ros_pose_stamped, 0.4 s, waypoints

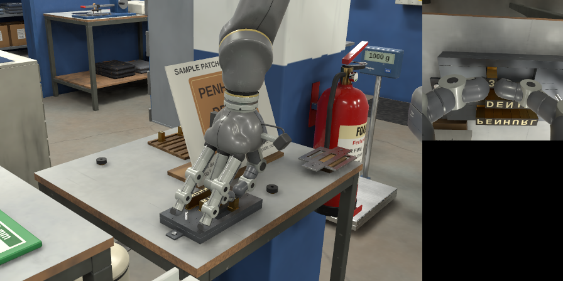R 467 -12 42, 4 0 -100, 58 81 3, 5, tips 0 -16 158, 30 110 168, 0 12 161, -30 116 164. Base. Camera 418 760 446, 11 -93 -35, -99 -12 1
pose: {position: {x: 0.4671, y: -0.0119, z: 0.0419}, orientation: {x: 0.307, y: 0.952, z: 0.008, w: 0.020}}
gripper: {position: 0.0047}
thumb: {thumb_x: 0.0000, thumb_y: -0.0159, thumb_z: 0.1581}
index: {index_x: 0.0303, index_y: 0.1104, index_z: 0.1679}
middle: {middle_x: 0.0000, middle_y: 0.0122, middle_z: 0.1607}
ring: {ring_x: -0.0303, ring_y: 0.1160, ring_z: 0.1642}
base: {forward: 0.0000, left: 0.0000, turn_left: 0.000}

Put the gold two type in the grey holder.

pose: {position: {x: 0.4670, y: -0.0120, z: 0.0419}, orientation: {x: 0.307, y: 0.952, z: 0.007, w: 0.020}}
gripper: {position: 0.0129}
thumb: {thumb_x: 0.0000, thumb_y: -0.0199, thumb_z: 0.1581}
index: {index_x: 0.0303, index_y: 0.1183, index_z: 0.1619}
middle: {middle_x: 0.0000, middle_y: 0.0162, middle_z: 0.1607}
ring: {ring_x: -0.0303, ring_y: 0.1213, ring_z: 0.1603}
base: {forward: 0.0002, left: 0.0000, turn_left: 0.000}
